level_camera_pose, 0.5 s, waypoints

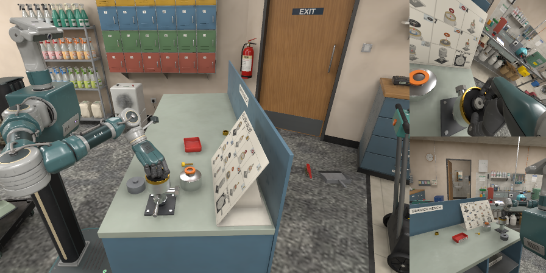R -176 509 670, 2 100 0, 77 -1 -64, 26, tips 16 18 106, 16 76 107, 6 43 74, -10 40 66, -21 39 60. Base. Camera 648, 0 46 89, 100 1 0
R456627417502600500577499436026t500500500i500500500m500500500r500500500l500500500 B500500500

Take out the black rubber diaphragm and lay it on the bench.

R456628417502600500577499436017t500505500i501491500m499500500l501500499
